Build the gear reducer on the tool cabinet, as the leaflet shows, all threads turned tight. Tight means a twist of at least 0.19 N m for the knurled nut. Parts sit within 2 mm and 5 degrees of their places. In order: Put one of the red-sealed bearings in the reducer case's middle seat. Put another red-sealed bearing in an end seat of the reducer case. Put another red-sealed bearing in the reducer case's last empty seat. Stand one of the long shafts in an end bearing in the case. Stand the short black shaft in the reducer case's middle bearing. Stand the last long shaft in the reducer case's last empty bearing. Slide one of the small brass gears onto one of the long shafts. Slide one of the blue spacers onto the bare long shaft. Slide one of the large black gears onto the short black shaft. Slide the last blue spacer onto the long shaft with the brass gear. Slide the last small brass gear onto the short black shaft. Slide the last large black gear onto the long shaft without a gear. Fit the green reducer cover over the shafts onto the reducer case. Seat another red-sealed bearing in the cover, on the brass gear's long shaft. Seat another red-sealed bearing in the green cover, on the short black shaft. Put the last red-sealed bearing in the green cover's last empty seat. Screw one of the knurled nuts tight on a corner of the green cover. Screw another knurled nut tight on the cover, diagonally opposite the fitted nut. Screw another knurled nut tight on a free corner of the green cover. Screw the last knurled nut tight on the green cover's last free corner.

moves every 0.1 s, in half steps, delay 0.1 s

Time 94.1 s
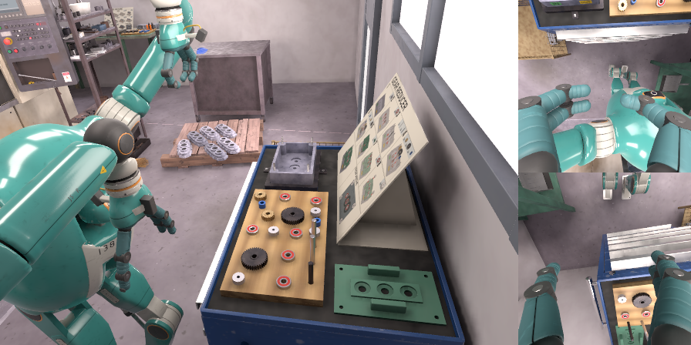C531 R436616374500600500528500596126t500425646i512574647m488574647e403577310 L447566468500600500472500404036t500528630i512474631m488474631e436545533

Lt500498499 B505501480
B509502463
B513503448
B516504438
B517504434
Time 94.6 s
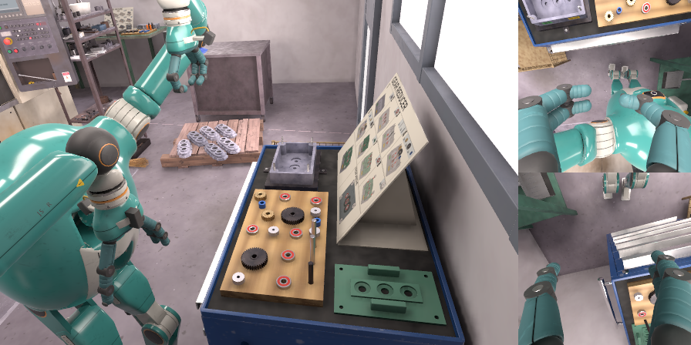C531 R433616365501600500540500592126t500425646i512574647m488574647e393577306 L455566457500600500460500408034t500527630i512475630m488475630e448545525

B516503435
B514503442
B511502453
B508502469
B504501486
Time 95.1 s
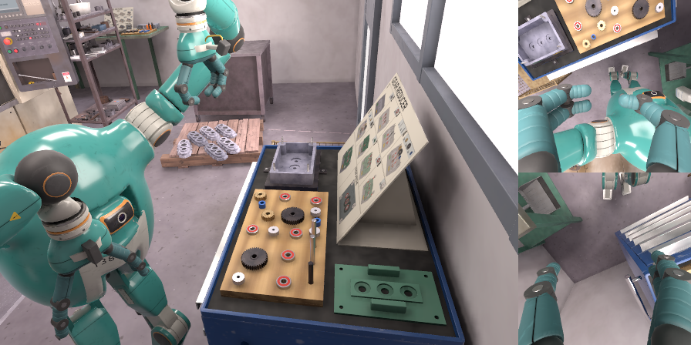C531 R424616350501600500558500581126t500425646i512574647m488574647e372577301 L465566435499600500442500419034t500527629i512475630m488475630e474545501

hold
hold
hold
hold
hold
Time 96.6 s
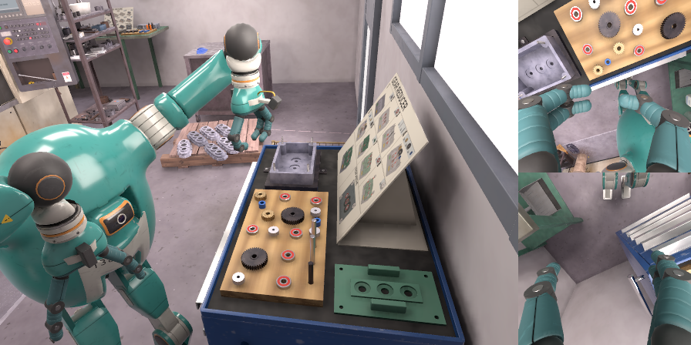C531 R423616349501600500559500581126t500425646i512574647m488574647e369577300 L490598438499600500441500419034t500527629i512475630m488475630e481560509

L560580510
L558572509
L543556507
L528538504
L515520503
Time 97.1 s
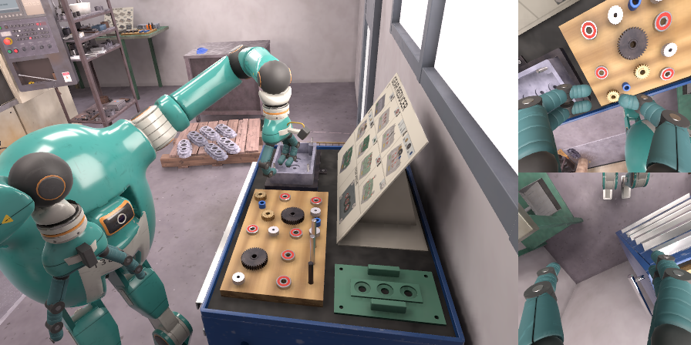C531 R423616349500600500559500581126t500425646i512574647m488574647e369577300 L504617440500600500441500420034t500527629i512475630m488475630e483566512

hold
hold
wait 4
L501502498
L503508499500498500500
L503532499
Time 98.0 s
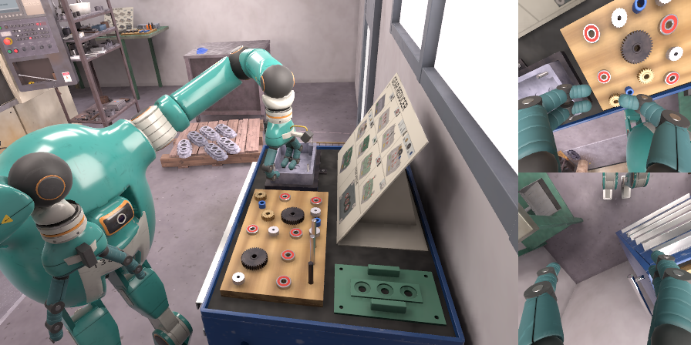C531 R423616349500600500559500581126t500425646i512574647m488574647e369577300 L505619440500600500441500419034t500527629i512475630m488475630e483567512

L503554499
L503554499
L503538499
L500518500
L500506500
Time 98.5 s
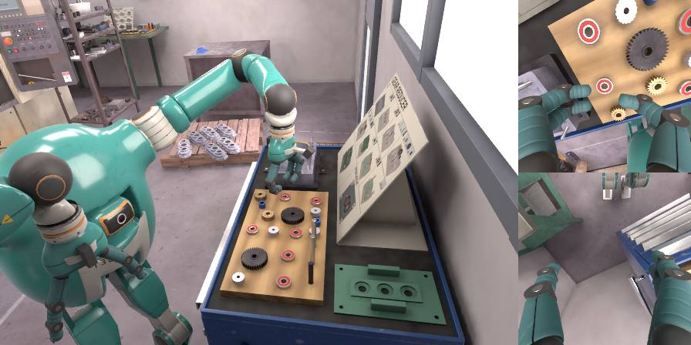C531 R423616349500600500559500581126t500425646i512574647m488574647e369577300 L506630440500600500441500419034t500527629i512475630m488475630e484569512

hold
hold
hold
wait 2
L500518500
L500536500499498502500
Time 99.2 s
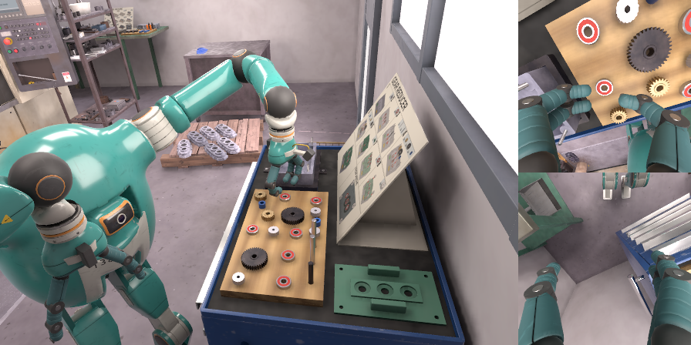C531 R423616349500600500559500581126t500425646i512574647m488574647e369577300 L506631440500600500441500419034t500527629i512475630m488475630e484569512

L500538500
L500530500e500500500
L500516500e498494499
Le499498502
hold
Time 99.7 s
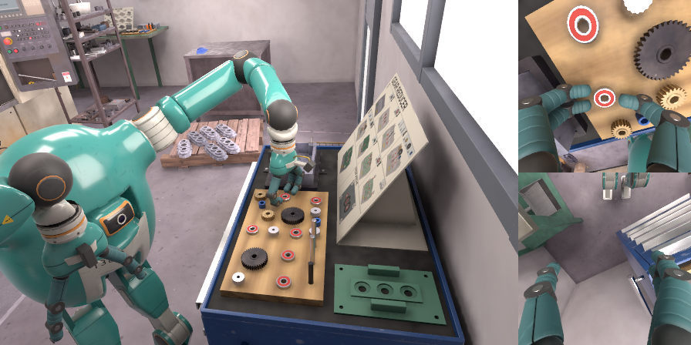C531 R423616349500600500559500581126t500425646i512574647m488574647e369577300 L506639440499600500442500419034t500527629i512475630m488475630e484570512

Lt500496500i500504500m500504500
Lt500495500i500505500m500505500
Li500505500m500505500
Lt500497500i500505500m500505500
Lt500497500i500505500m500505500
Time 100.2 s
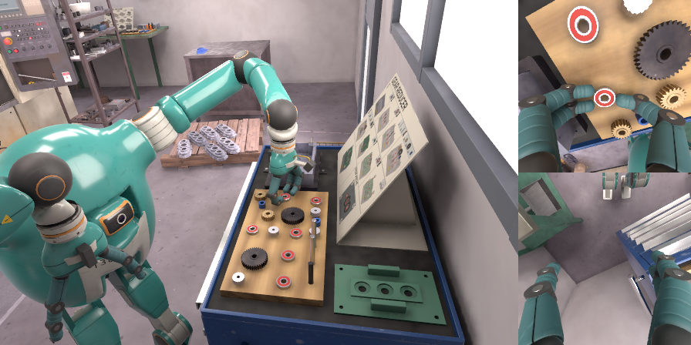C531 R423616349500600500559500581126t500425646i512574647m488574647e369577300 L506639440499600500442500418025t500522629i512480630m488480630e484570512

Li500505500m500505500
Lt500502500i500505500m500499500
Lt500499499i500501499m500502499
Lt500495497i500504498m500504498
Lt500492496i500504497m500505497
Lt500495498i500503498m500504498
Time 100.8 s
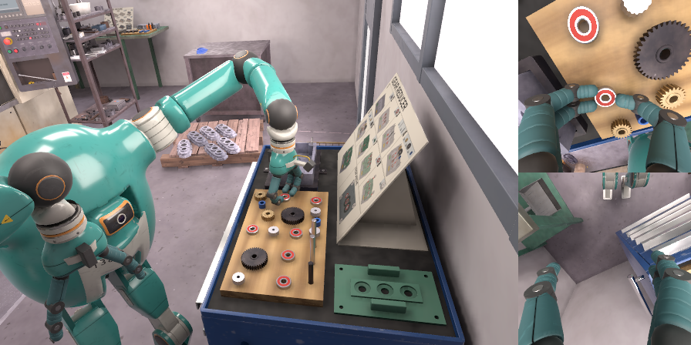C531 R423616349500600500559500581126t500425646i512574647m488574647e369577300 L506639440499600500442499418021t500522629i512484631m488483630e484570512

Lt500494497i500504497m500505497
hold
Lt500492497i500506497m500507497
hold
L500498500i500507497
L501484503m500508497
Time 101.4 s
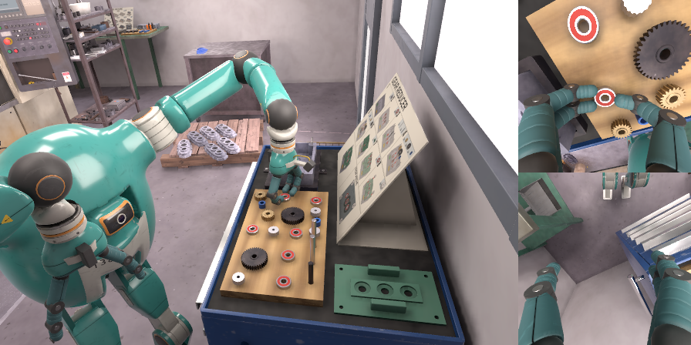C531 R423616349500600500559500581126t500425646i512574647m488574647e369577300 L506639440499600500442499418021t500521629i512483631m488482630e484570512

L503466509t500492496
L509456534t500491496
L513456561
L518468579
L522480588501500498500i500508496
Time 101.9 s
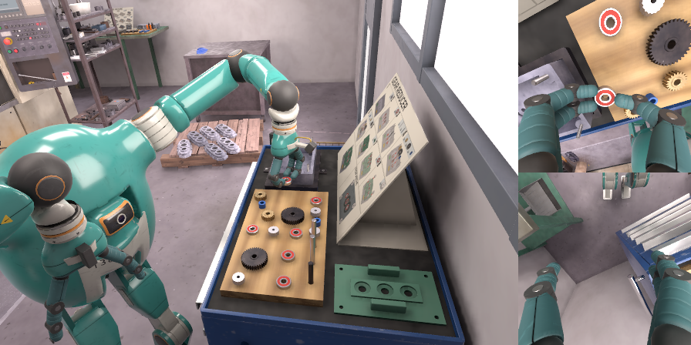C531 R423616349500600500559500581126t500425646i512574647m488574647e369577300 L508629449499600499442499418021t500521630i512483631m488483631e480570518

L521490592
L521494592500498500500t500490495m500509496
L522496588
L520496580e464518534
L515496562e475518524
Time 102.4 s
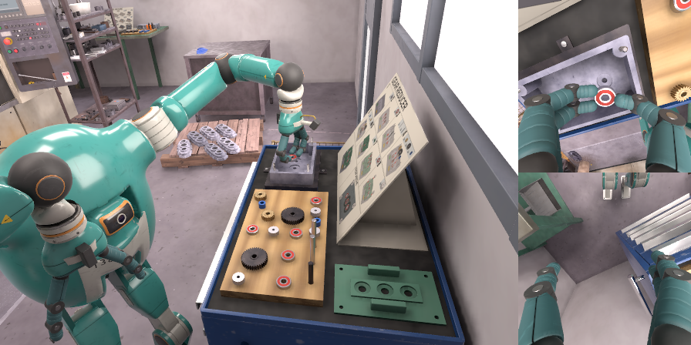C531 R423616349500600500559500581126t500425646i512574647m488574647e369577300 L514627474500600499443499418021t500521630i512483631m488483631e468575532

L510498540
L504498519
hold
hold
hold
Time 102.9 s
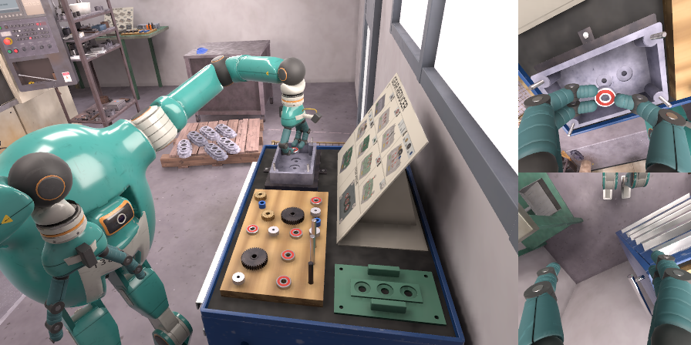C531 R423616349500600500559500581126t500425646i512574647m488574647e369577300 L516626482500600500443499418021t500521630i512483631m488483631e464578536

hold
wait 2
L502522501498500503500
L501544503497500505500
L501554503497500505500
L500552500
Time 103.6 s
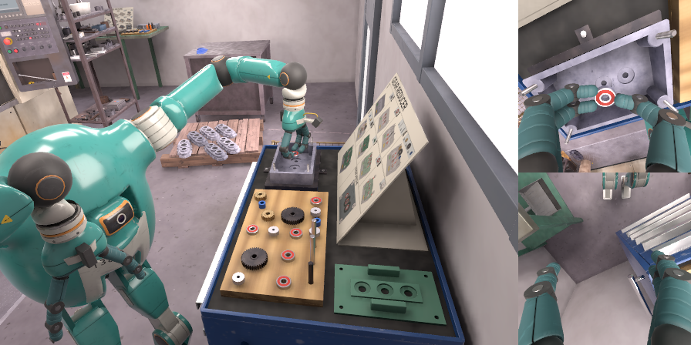C531 R423616349500600500559500581126t500425646i512574647m488574647e369577300 L516631482498600499443498418021t500521630i512483631m488483631e464578536

L500540500
L500526500
L500512500
hold
L500504500
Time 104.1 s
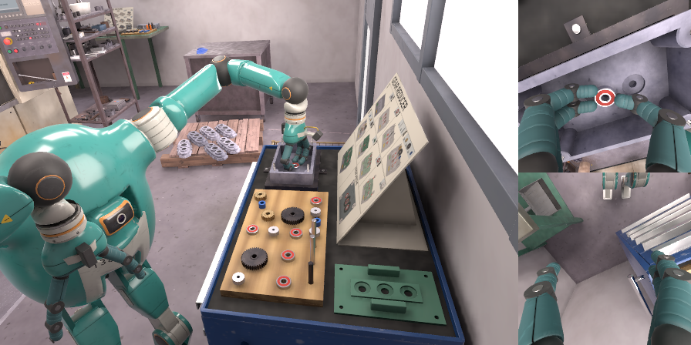C531 R423616349501600500559500581126t500425646i512574647m488574647e369577300 L516640482497600498443496418021t500521630i512483631m488483631e464578536

hold
Lt500492497i500506497m500507497
L500502500t500497499i500502499m500502499
L500500500t500501500i500499500m500499500
L498492496502500497500t500502500i500498500m500498500
L496482495504500493500t500495498i500503498m500503498
L498484496503500495500t500485492i500512494m500512494
Lt500477486i500519490m500519490
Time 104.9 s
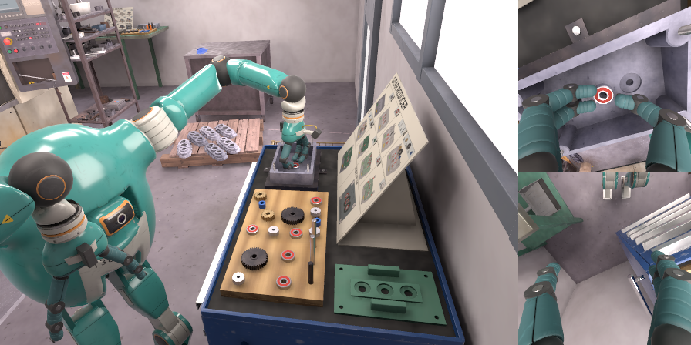C531 R423616349500600500559500581126t500425646i512574647m488574647e369577300 L516637481500600500443500418019t500520629i512483630m488483630e464578536

Lt500479486i500518490m500518490
Lt500503507i500499505m500499505
Lt500508509i500493507m500493507
Lt500501504i500500504m500500504
Lt500503503i500497502m500497502
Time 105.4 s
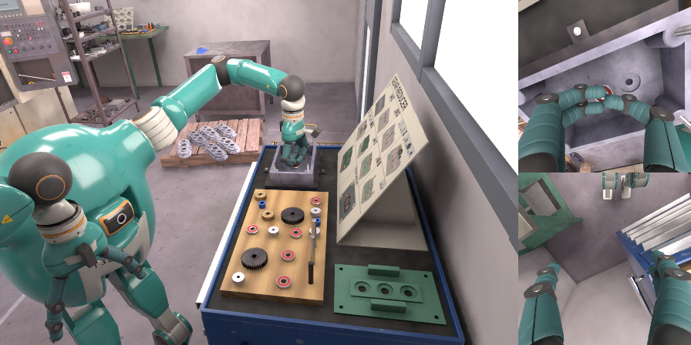C531 R423616349500600500559500581126t500425646i512574647m488574647e369577300 L516637481500600500443500418000t500509628i512492629m488492629e464578536

L500502500
L500508500m500497502
L498516499i500498501
L498520499
L500522500
L500528500
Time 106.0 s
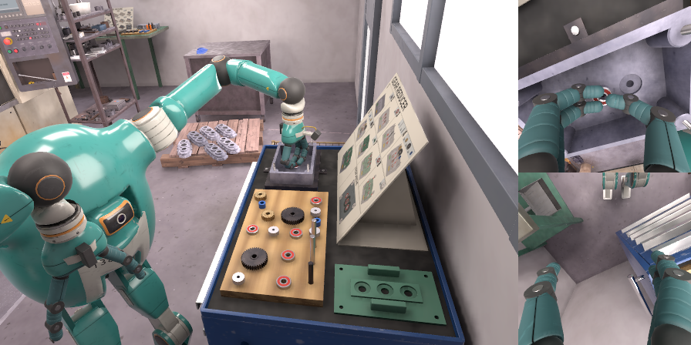C531 R423616349501600500559500581126t500425646i512574647m488574647e369577300 L516639481500600500443500418002t500510629i512491630m488491630e464578536

L500530500
L500530500
L499530502t500502504i500499504m500499504
Li500498504
Lt500502505i500498505m500498505
L499526502m500498506
L501508503t500503505i500498505m500497506
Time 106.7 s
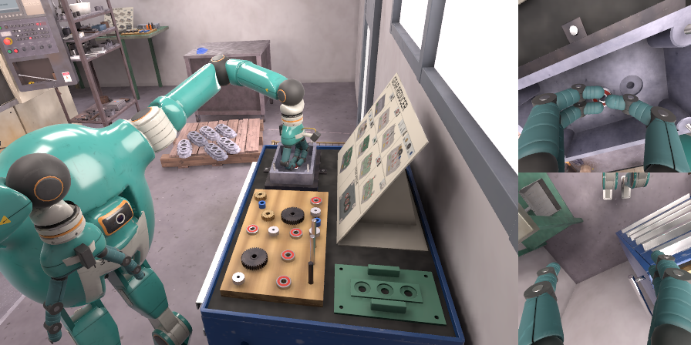C531 R423616349501600500559500581126t500425646i512574647m488574647e369577300 L516640481501600500443500418001t500509627i512491628m488491628e464578536

L500484500t500503505i500497505m500497506
L503450488502504501500t500504505
L506420468500512500500t500504501i500496501m500496501
L512424441500522500500t500511498i500489498m500489498
L517446418500530500500t500514498i500486497m500486497
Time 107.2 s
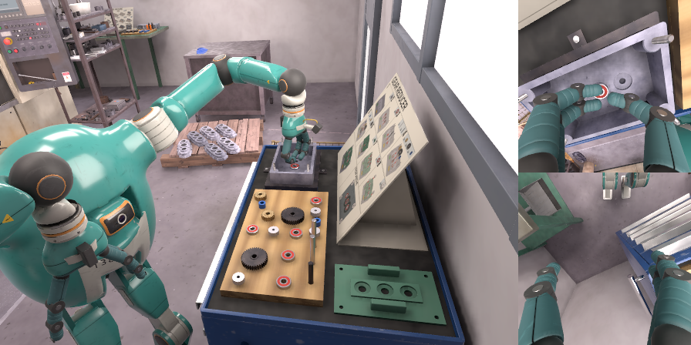C531 R423616349501600500559500581126t500425646i512574647m488574647e369577300 L517630478500600500440500420007t500513633i512489633m488489634e466576534

L521468404500534500500
L525484399500536500500t500506499
L523498398500536500500e554470420
L521506397500536500500t500500499e549472417
L520516403500536500500
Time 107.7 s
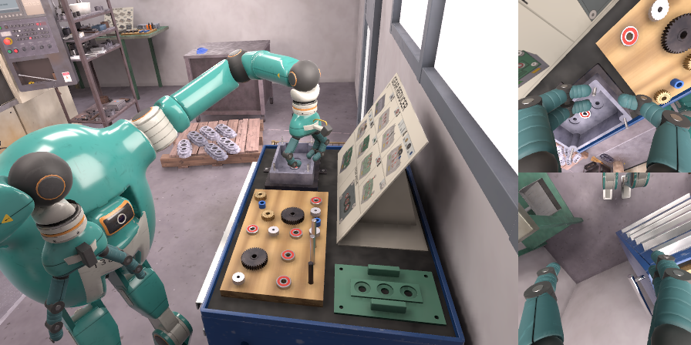C531 R423616349500600500559500581126t500425646i512574647m488574647e369577300 L522622453500600500418500443034t500526630i512475631m488475631e481569516

L519534415500532500500
L514540445498520499500
L506536473498510499500
L501522491
hold
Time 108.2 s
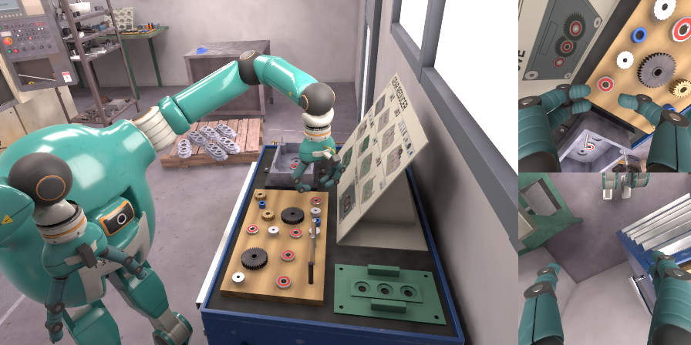C531 R423616349500600500559500581126t500425646i512574647m488574647e369577300 L526630434500600500407500464034t500526630i512475631m488475631e490568500

hold
hold
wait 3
L500518500
L500538500
L500542500
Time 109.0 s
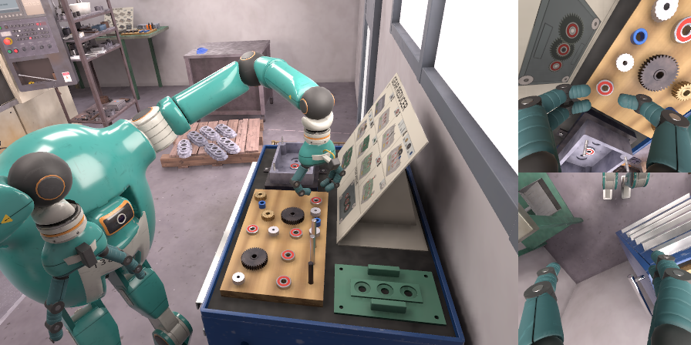C531 R423616349501600500559500581126t500425646i512574647m488574647e369577300 L526632434500600500407500464034t500526630i512475631m488475631e490569500

L500530500
L500516500
hold
hold
Lt500495500i500504500m500505500
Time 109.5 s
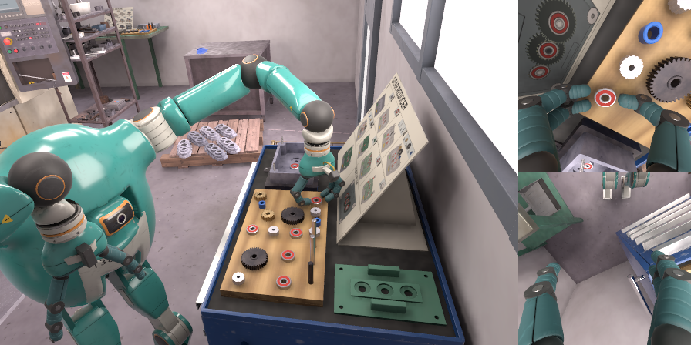C531 R423616349500600500559500581126t500425646i512574647m488574647e369577300 L526639434500600500407500464034t500526630i512475631m488475631e491571500

Li500505500
Lt500495500i500505500m500506500
Li500505500m500506500
Lt500498500i500505500m500506500
Lt500498500i500505500m500506500
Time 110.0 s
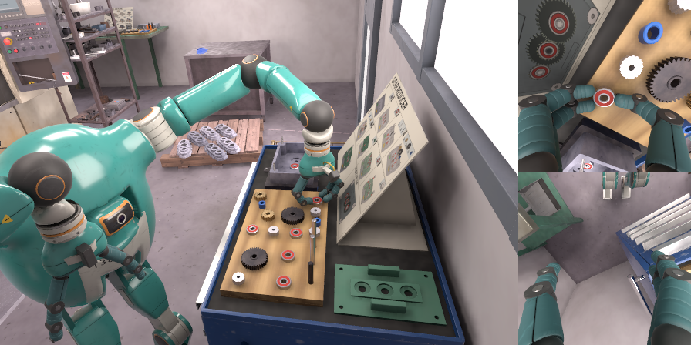C531 R423616349500600500559500581126t500425646i512574647m488574647e369577300 L526639434500600500407500464023t500521630i512480630m488481631e491571500

L500502500t500503500i500505500m500500499
Lt500501499i500501500m500502498
Lt500496498i500502499m500504498
Lt500492497i500503498m500506498
Li500504498m500507498
Lt500492496i500505497m500508496
